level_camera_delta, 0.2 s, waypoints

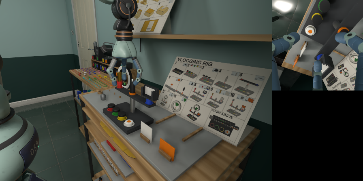R -43 165 550, -1 100 2, 80 0 60, 72, tips 0 -44 147, 38 22 147, -38 22 146. Base. Camera 1195, 0 35 94, 100 -1 0

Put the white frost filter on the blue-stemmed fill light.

R516528458499500500508t500496500i504502500m497502500 B500500500
